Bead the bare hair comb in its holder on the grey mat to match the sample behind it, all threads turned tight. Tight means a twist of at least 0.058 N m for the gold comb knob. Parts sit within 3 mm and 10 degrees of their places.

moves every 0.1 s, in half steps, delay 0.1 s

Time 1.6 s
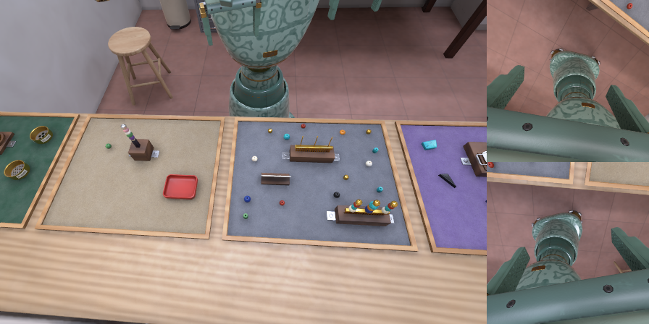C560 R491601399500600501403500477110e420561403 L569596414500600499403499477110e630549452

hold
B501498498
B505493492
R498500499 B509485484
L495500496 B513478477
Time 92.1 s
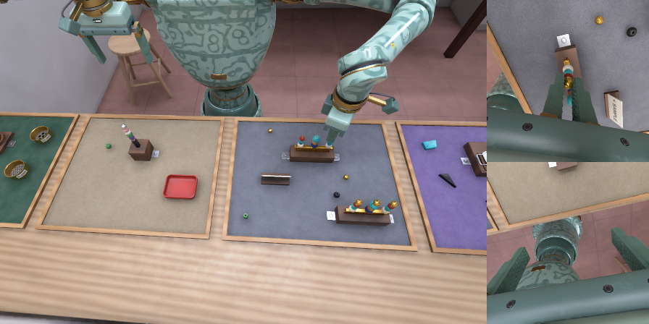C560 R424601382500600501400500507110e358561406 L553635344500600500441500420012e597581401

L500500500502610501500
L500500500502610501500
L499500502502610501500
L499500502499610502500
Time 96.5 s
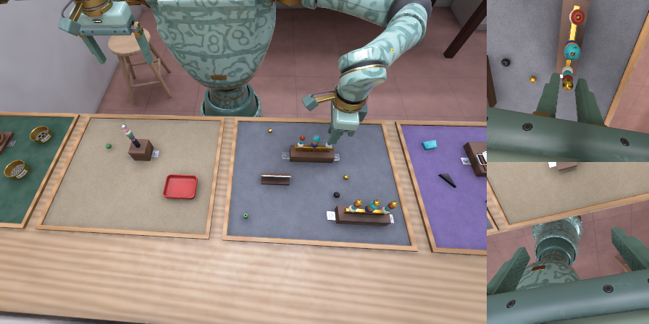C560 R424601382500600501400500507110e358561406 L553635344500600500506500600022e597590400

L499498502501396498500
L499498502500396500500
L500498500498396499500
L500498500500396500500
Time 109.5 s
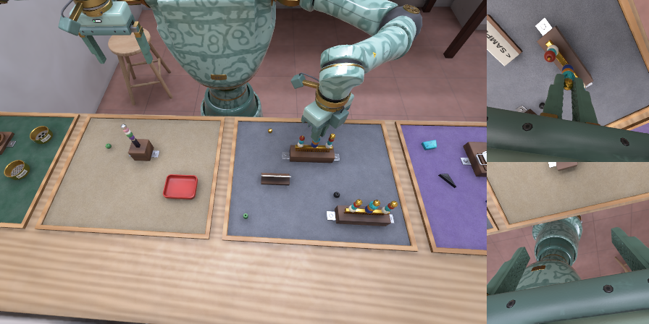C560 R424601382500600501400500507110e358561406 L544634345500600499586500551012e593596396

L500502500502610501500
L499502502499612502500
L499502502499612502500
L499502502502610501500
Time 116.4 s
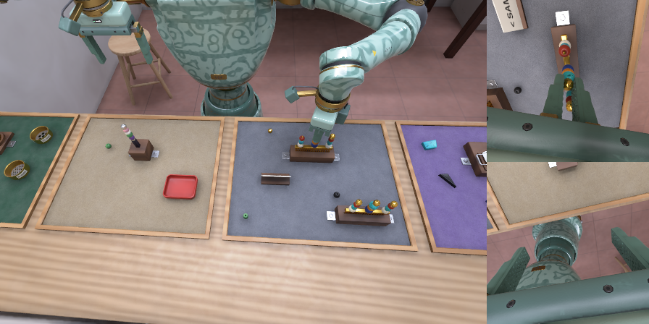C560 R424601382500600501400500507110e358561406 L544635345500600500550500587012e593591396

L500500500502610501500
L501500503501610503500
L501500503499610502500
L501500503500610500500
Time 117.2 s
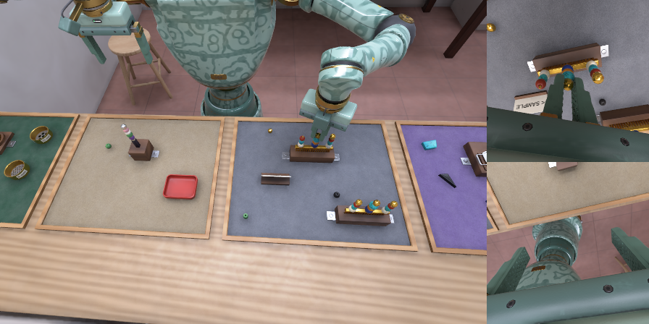C560 R424601382500600501400500507110e358561406 L544635344500600500575500434012e591602395

L499500502500584500500
L499500502502540501500
hold
hold
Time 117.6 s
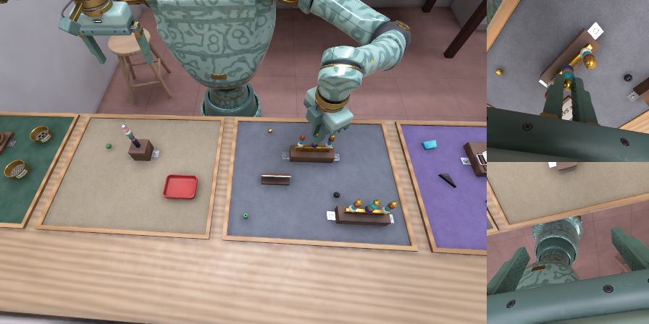C560 R424601382500600501400500507110e358561406 L544635344500600500544500410012e590604395

L501500503500500500510
hold
L500500500500492500500
L500498500500452500500
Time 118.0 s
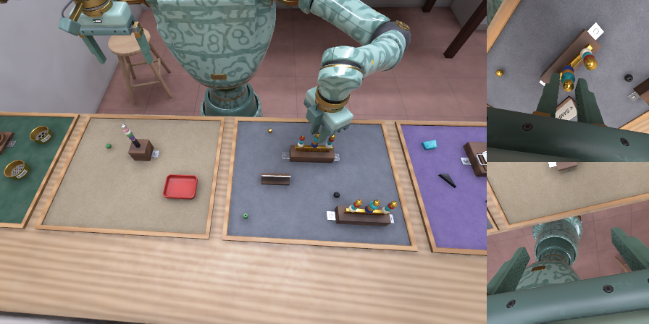C560 R424601382500600501400500507110e358561406 L544635345500600500545500411022e590604395

L499498502500412500500
L499498502500394500500
L500498500498390499500
L500498500498390499500
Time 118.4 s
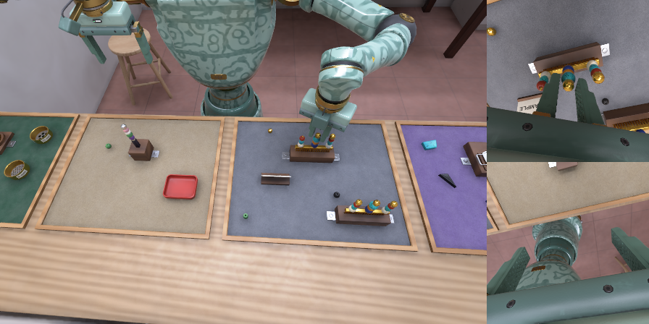C560 R424601382500600501400500507110e358561406 L544635345500600500590500456022e592600395

L500500500500392500500
L500500500500392500500
L501498503500390500500
L501498503501390498500
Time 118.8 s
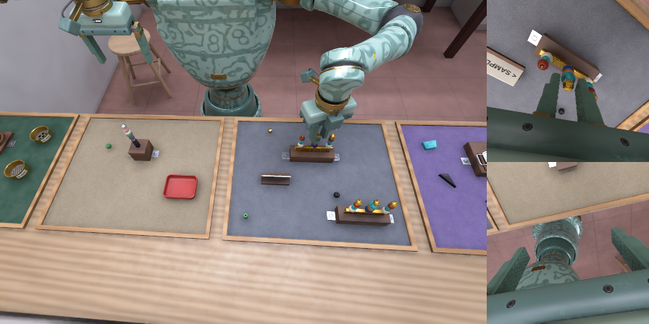C560 R424601382500600501400500507110e358561406 L544635344500600500593500537022e593595396

L500498500499390497500
L498498499498392499500
L499498502500392500500
L501498503500390500500
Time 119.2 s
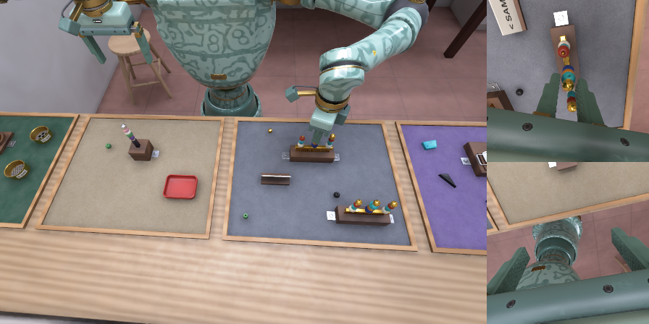C560 R424601382500600501400500507110e358561406 L544635344500600500535500594022e594590396

L500498500500390500500
L500498500500392500500
L499500502501392498500
L499500502499390497500
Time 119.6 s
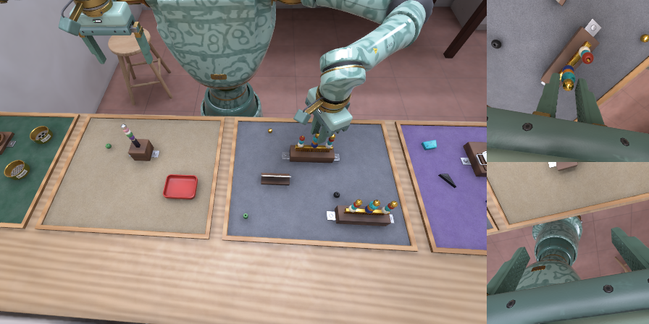C560 R424601382500600501400500507110e358561406 L544635344500600500454500589022e594586396

L499498502498390499500
L499498502500390500500
L500498500500390500500
L500498500498390499500
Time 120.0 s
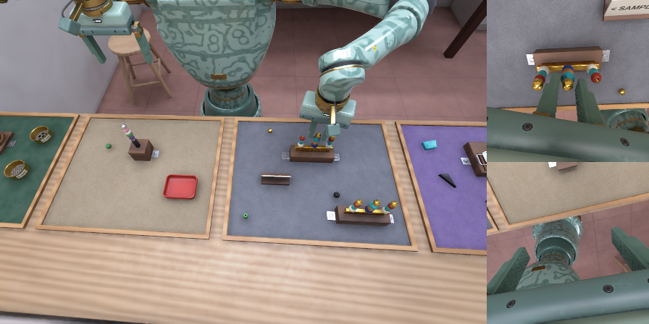C560 R424601382500600501400500507110e358561406 L544635345500600500403500525022e594583397

L499498502498392499500
L499498502500392500500
L500498500500390500500
L500498500500390500500
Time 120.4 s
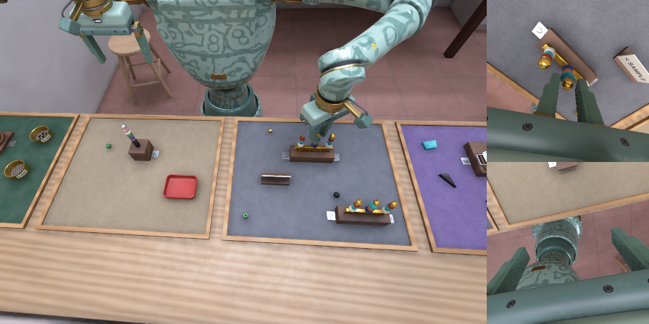C560 R424601382500600501400500507110e358561406 L544635345500600500417500445022e593579397

L499500502498398499500
L501500503498438499500
L502498501500478500500
L500498500
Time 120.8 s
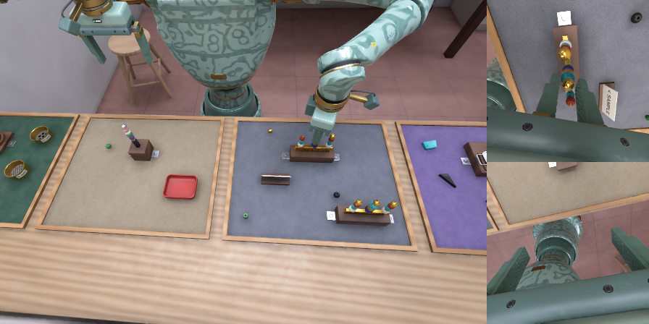C560 R424601382500600501400500507110e358561406 L544635345500600500462500408022e593576397

hold
L499500502500502500478
hold
hold
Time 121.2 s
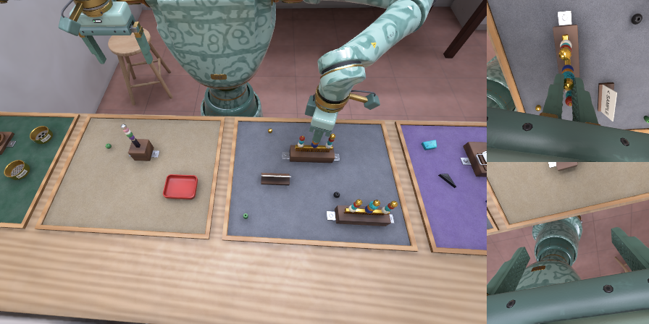C560 R424601382500600501400500507110e358561406 L543635345500600500462500408012e593576397

hold
L502498501500508500500
L502498501500546500500
L499498502500588500500
L499500502502606501500
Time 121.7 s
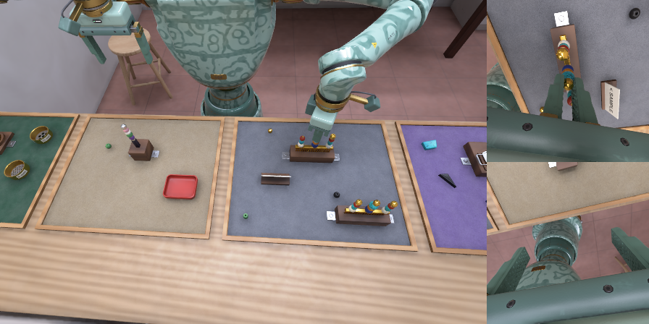C560 R424601382500600501400500507110e358561406 L544635345500600500448500414012e593577397

L500500500502608501500
L500500500500608500500
L499500502500610500500
L499500502502610501500
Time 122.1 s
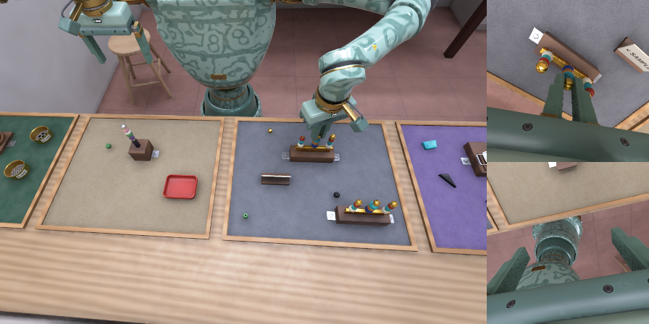C560 R424601382500600501400500507110e358561406 L544635344500600500402500479012e594581397

L499500502502610501500
L500500500499610502500
L501500503499608502500
L499500502502610501500
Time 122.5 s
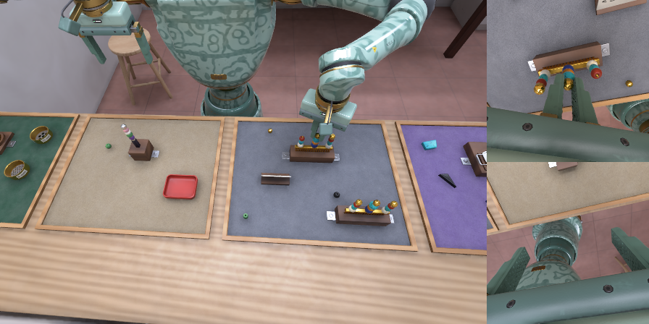C560 R424601382500600501400500507110e358561406 L544635344500600500419500559012e594585397

L500500500502610501500
L499500502502610501500
L499500502500608500500
L499500502500608500500
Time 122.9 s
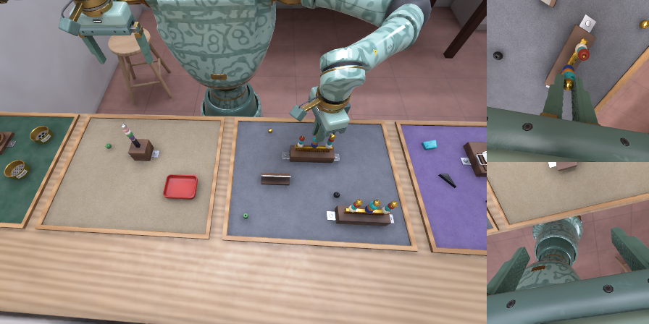C560 R424601382500600501400500507110e358561406 L544635344500600500500500600012e594590396

L499500502502610501500
L499500502502610501500
L499500502502610501500
L499500502499610502500
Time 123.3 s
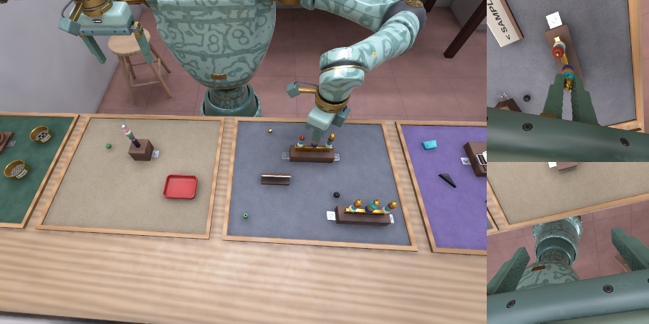C560 R424601382500600501400500507110e358561406 L544635344500600500566500575012e593593396

L499500502499610502500
L499500502502608501500
L500500500502608501500
L502500501501610503500
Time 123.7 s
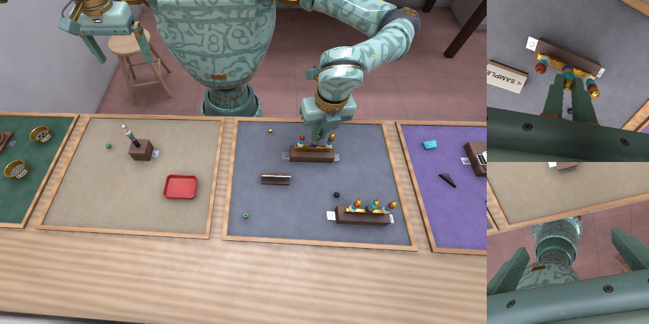C560 R424601382500600501400500507110e358561406 L544635345500600500600500501012e592597395

L501500503499610502500
L499500502500608500500
L499500502502602501500
L499500502502564501500
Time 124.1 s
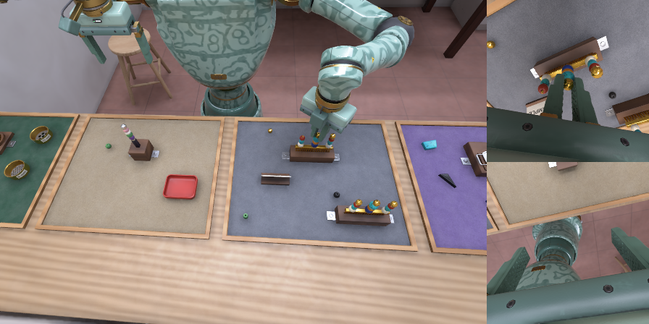C560 R424601382500600501400500507110e358561406 L544635345500600499568499427012e591602395

hold
hold
hold
L502500501502500501510
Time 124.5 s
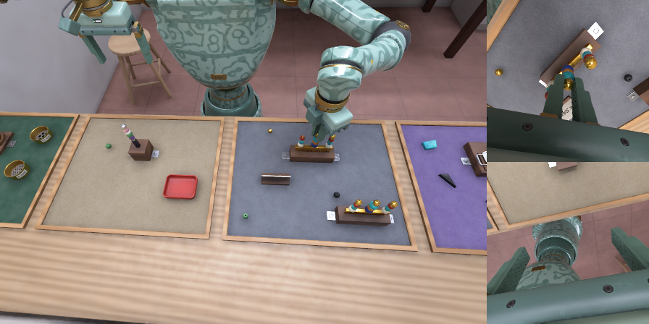C560 R424601382500600501400500507110e358561406 L544635345500600499545499411012e590604395

hold
hold
hold
L499498502500474500500
